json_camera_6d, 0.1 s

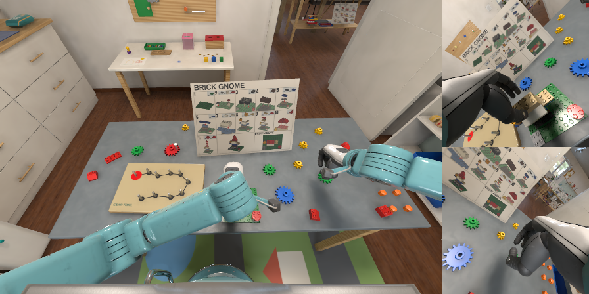R 321 74 562, 0 62 78, 15 -77 62, 3, tips 18 34 106, 18 60 107, 6 44 74. L 39 123 529, 1 62 79, 0 79 -62, 38, tips 15 -20 124, 24 -73 125, 6 -73 125. Base. Head 0 52. Camera 630, 0 -62 -78
{"right": {"position": [0.321, 0.074, 0.562], "rotation": [-0.989, -0.117, 0.093, 0.150, -0.773, 0.616], "gripper": 0.003, "thumb": [0.018, 0.034, 0.106], "index": [0.018, 0.060, 0.107], "middle": [0.006, 0.044, 0.074]}, "left": {"position": [0.039, 0.123, 0.529], "rotation": [1.000, -0.006, -0.011, -0.002, 0.788, -0.616], "gripper": 0.038, "thumb": [0.015, -0.020, 0.124], "index": [0.024, -0.073, 0.125], "middle": [0.006, -0.073, 0.125]}, "base": [0.000, 0.000, 0.000], "head": [0.000, 0.901]}

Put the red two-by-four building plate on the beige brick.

{"right": {"position": [0.321, 0.075, 0.562], "rotation": [-0.989, -0.117, 0.093, 0.150, -0.773, 0.616], "gripper": 0.002, "thumb": [0.018, 0.034, 0.106], "index": [0.018, 0.060, 0.107], "middle": [0.006, 0.044, 0.075]}, "left": {"position": [0.040, 0.112, 0.516], "rotation": [1.000, -0.006, -0.011, -0.002, 0.788, -0.616], "gripper": 0.038, "thumb": [0.015, -0.020, 0.124], "index": [0.024, -0.073, 0.125], "middle": [0.006, -0.073, 0.125]}, "base": [0.000, 0.000, 0.000], "head": [-0.001, 0.901]}
